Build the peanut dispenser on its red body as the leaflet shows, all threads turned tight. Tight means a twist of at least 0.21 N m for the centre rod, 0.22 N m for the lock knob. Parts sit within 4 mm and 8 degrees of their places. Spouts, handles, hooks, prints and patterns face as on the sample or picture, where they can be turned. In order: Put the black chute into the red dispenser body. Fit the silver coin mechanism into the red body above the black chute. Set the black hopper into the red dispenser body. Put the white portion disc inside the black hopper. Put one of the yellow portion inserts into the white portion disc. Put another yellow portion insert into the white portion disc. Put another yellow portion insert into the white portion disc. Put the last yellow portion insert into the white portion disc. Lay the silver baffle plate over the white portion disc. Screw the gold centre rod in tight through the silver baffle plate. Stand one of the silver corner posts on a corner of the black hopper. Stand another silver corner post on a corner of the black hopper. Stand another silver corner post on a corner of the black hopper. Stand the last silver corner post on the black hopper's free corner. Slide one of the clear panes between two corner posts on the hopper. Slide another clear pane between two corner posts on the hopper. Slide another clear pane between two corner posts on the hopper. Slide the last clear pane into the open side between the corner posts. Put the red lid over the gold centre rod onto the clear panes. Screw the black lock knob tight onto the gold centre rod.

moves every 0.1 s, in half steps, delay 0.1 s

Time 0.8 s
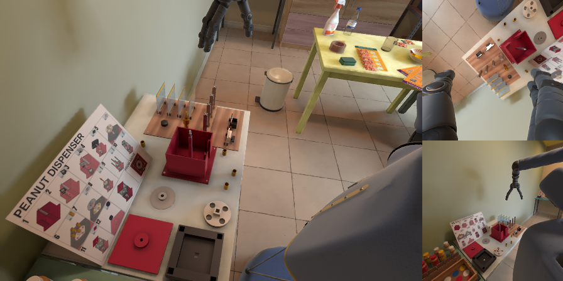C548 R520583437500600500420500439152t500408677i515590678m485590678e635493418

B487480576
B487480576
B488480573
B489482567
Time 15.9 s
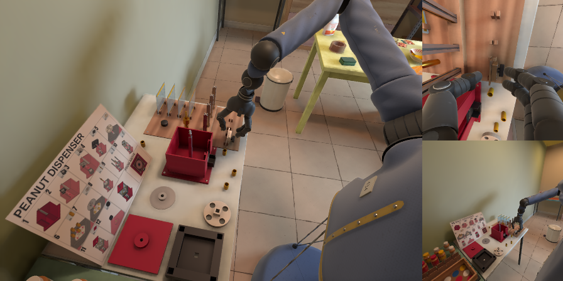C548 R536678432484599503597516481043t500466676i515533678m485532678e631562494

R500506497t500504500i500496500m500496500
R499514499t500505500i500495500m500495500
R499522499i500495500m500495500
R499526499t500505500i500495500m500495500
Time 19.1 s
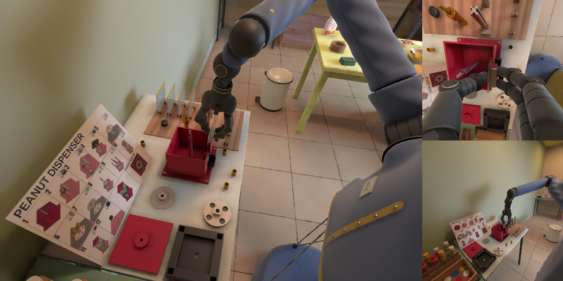C548 R513650400491600503598509481012t500482676i515517678m485517678e599538469

R501522496
R500510497
hold
hold
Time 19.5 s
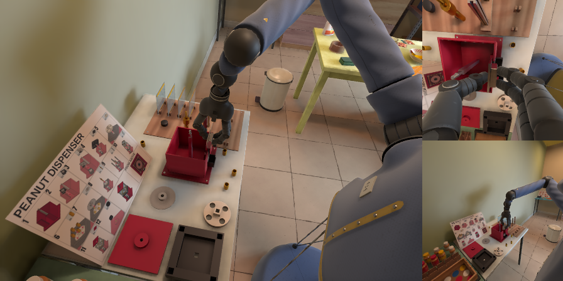C548 R513655399491600503598509481012t500482676i515517678m485517678e596540469

R503498497
hold
hold
hold
R500498497500500497500
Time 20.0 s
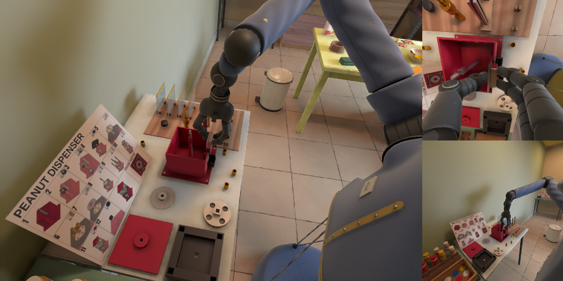C548 R513655398491600503598509481012t500482676i515517678m485517678e596540469

R497500497498500490500
R497504497498500490500
R499506499
R500506500
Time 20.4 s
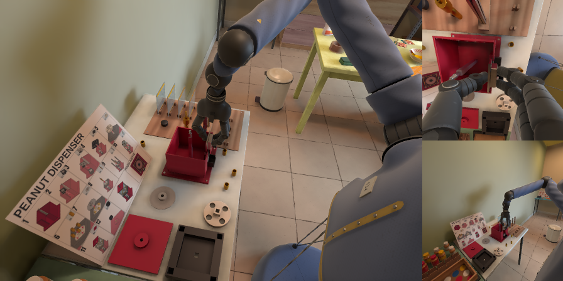C548 R512656398497600501598504481012t500482676i515517678m485517678e593541468

R501504499t500515494i500486494m500486494
R503506497
R501506499
R500506497
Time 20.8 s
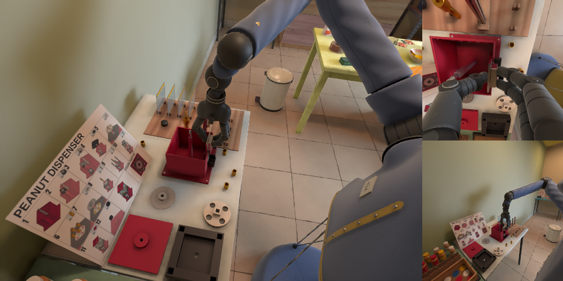C548 R512658399496600502598504481012t500482676i515517678m485517678e592542469

R500504497
R501504499
hold
hold
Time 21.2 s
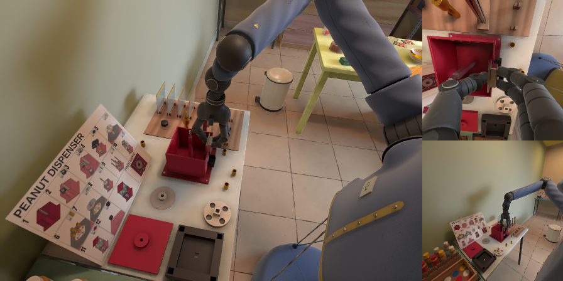C548 R512660399496600501598504481012t500482676i515517678m485516678e592543469

hold
R501514496
R501530496e490518505
R501542499e488524508
R500540497500500503500e489526509
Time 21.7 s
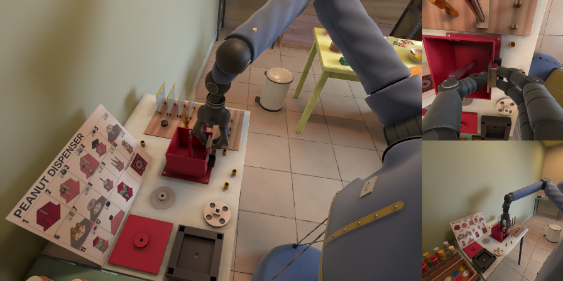C548 R512663399497600501598504481012t500482676i515517678m485516678e591545469

R503532497e492522509
R503520497
R500506497
hold
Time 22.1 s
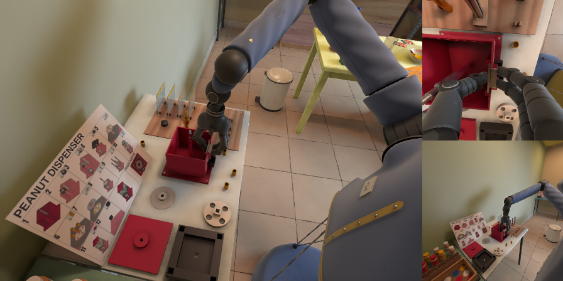C548 R513671399496600501598505481012t500482676i515517678m485517678e589549471

hold
R500500497500502500500t500511496i500489496m500489496
R500498497500504500500t500504499i500496499m500496499
Rt500499500i500501500m500501500
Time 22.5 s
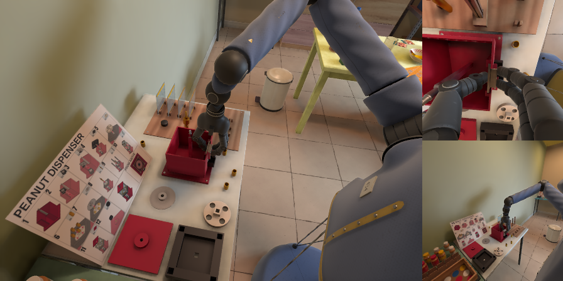C548 R512671399495600501598505480013t500482676i515517678m485517678e589549471

R500494497t500498500i500502500m500502500
R501478499t500497500i500503500m500503500
R501462493500498500500t500496500i500504500m500504500
R499460472t500495500i500506500m500506500
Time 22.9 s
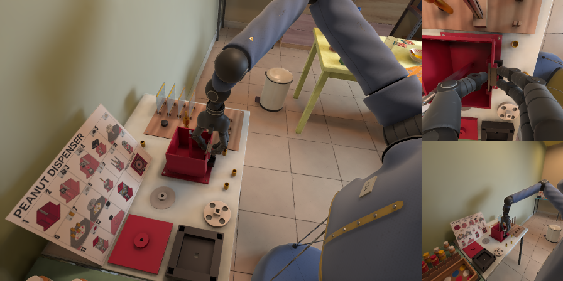C548 R512668399495600501598505479018t500479676i515519678m485520678e589548471

R498470449501498499500m500504500
R495484449i500503500e473486473
R495494463e482492481
R499498480
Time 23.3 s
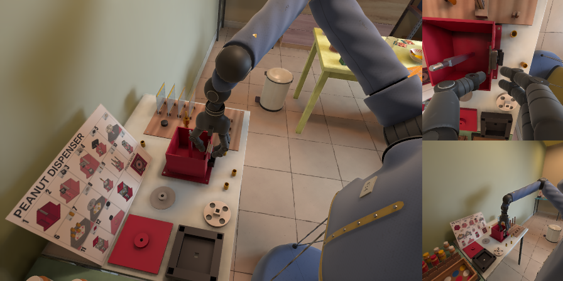C548 R511663390496600502598504481027t500474676i515524678m485524678e586544466

hold
hold
hold
R499490480499508501500t500496501i500504500m500504500
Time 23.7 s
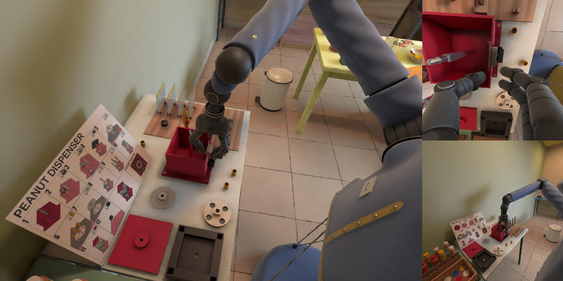C548 R511663389496600502598504481027t500474676i515524678m485524678e585543464

R497484462499520501500t500487501i500512500m500513500
R494478432499536499500t500480500i500520500m500521500
R490478410499548499500t500475500i500526500m500526500e447492452
R488484397499552499500t500473499i500528499m500528499e439494442
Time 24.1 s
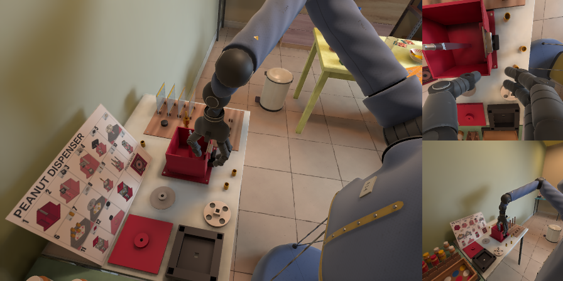C548 R510660379496600501592504462056t500460677i515538679m485538679e581543460

R491490394499554499500t500473499i500529499m500528499e438498441
R491496394497554500500t500472499i500526499m500526499e438506441
R489498396497554500500t500472500i500528500m500528500e436512439
R488502394496554499500t500480501i500523500m500523500e446494426
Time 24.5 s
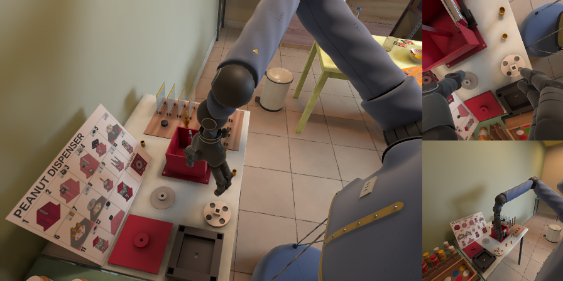C548 R508658357497600502570503429122t500427677i515571678m485571678e567541446

R489504393496554499500t500490501e452480416
R491512394497556500500t500496501e448498420
R491524400497556500500t500495499e440526432
R490538404499556499500t500497499e436544436
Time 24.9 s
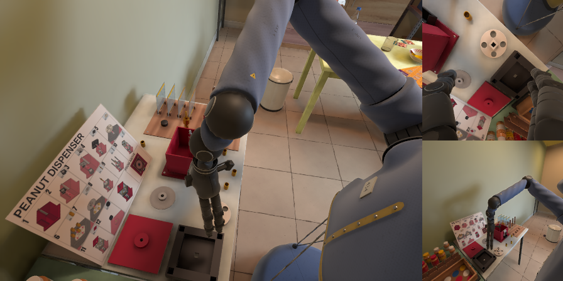C548 R506661334498600501535502407152t500411678i515591678m485591678e555539428

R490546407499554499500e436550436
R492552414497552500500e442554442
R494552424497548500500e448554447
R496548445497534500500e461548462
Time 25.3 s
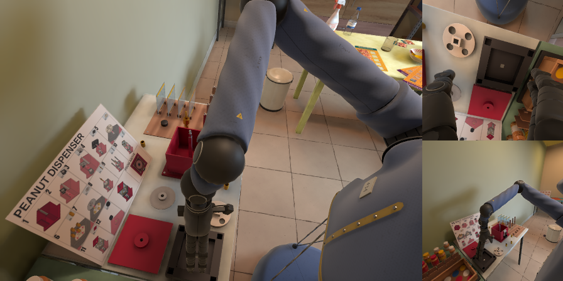C548 R503671315500600501496501400152t500408677i515591678m485590678e541548413

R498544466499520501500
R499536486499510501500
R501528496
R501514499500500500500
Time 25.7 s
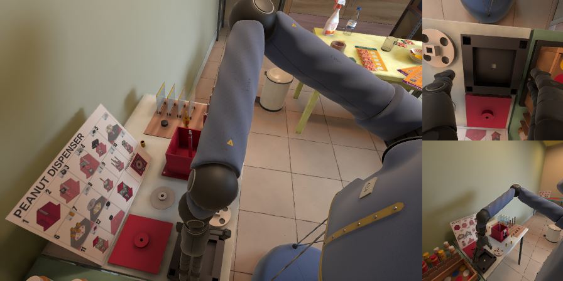C548 R503680309500600500482500402152t500408677i515591678m485590678e535557407

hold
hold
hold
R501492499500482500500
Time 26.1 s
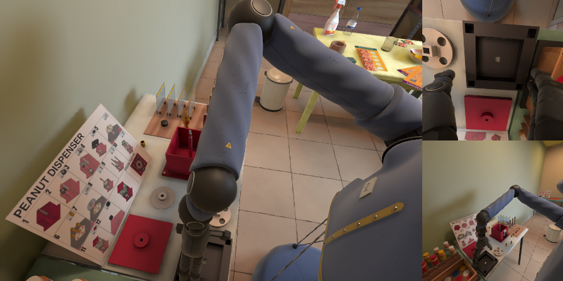C548 R503682309500600500482500402152t500408677i515591678m485590678e534558407

R501488499500464500500
R504484496500448500500
R508484494500436500500e511470491
R511486494500430500500e512466487
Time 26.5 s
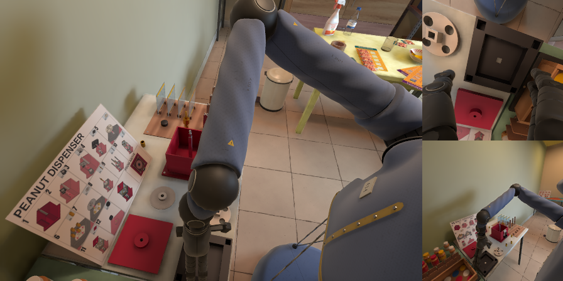C548 R503679309500600500512500401152t500408677i515591678m485590678e535555406

R512490492500430500500
R515494489500432500500
R518498489500432500500
R518502489500430500500e506480484
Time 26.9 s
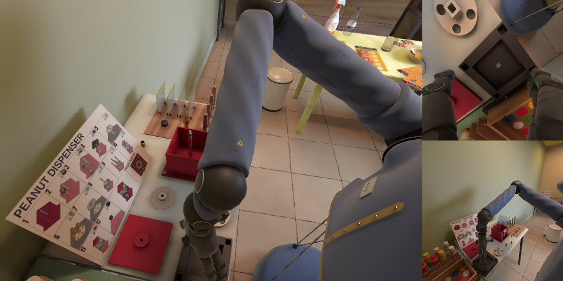C548 R506678307500600500560500420152t500408677i515591678m485590678e537549404

R515506489500430500500e506480481
R512510492500432500500
R510512495500436500500
R506512497500448500500
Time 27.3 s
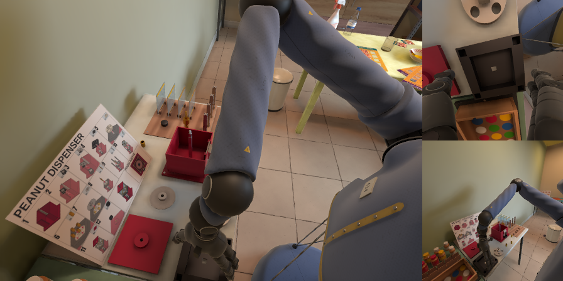C548 R509680306500600500592500460152t500408677i515591678m485590678e539544400

R504508496500466500500
R503504497500484500500
hold
hold
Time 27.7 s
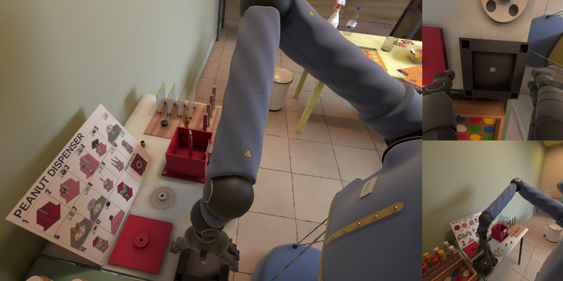C548 R509682305500600500598500482152t500408677i515591678m485590678e539544398

hold
R501512499
R501526499
R503532497
R501526499e491514492
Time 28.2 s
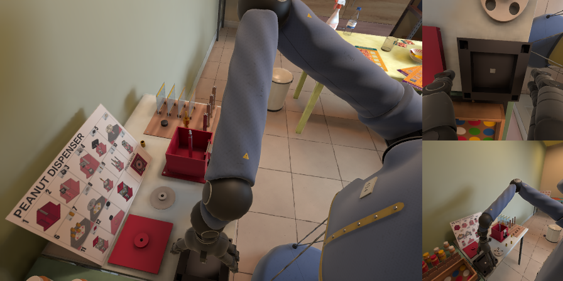C548 R510685305501600500598499481152t500408677i515591678m485590678e537546398

R501514499e497504494
Re499502499
hold
hold
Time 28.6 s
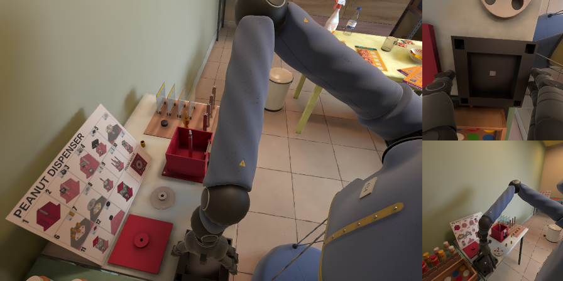C548 R510688305501600500598499481152t500408677i515591678m485590678e536547397

R501500499t500504500i500496500m500496500
R501500499t500505500i500495500m500495500
Rt500505500
Rt500504500i500496500m500496500
Rt500504500i500496500m500496500
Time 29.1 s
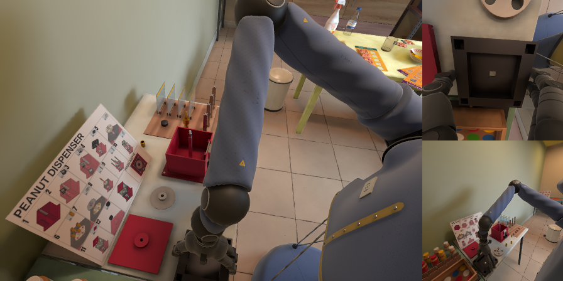C548 R510689305500600500598499481148t500414677i515585678m485585678e536547397

Rt500499500i500499500m500501500
Rt500508503i500494502m500494502
R501498499t500518505i500487504m500486504
Rt500527506i500480505m500479505
hold
R501496499t500526505i500480504m500480504
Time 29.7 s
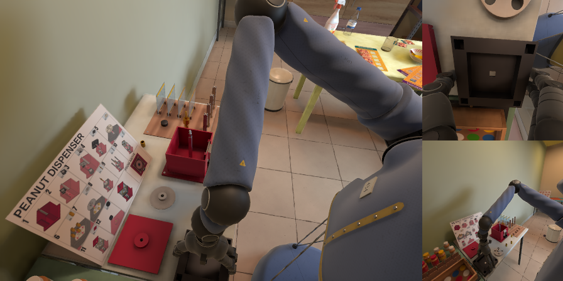C548 R510689305500600500598500481144t500416678i515583679m485583679e536547397

R500482500t500526504
R499466504m500480504
R498446526
R494434551
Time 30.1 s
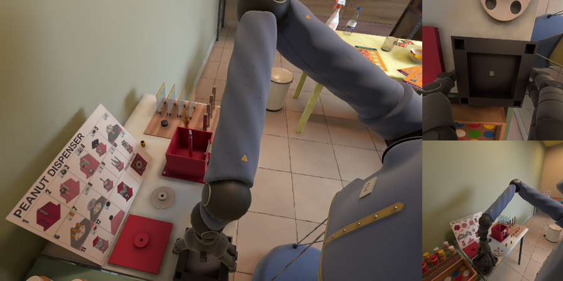C548 R509684306500600500598500481144t500416678i515583679m485583679e537545398

R489426568
R488424576
R490428580e557456562
R490430580e558458558
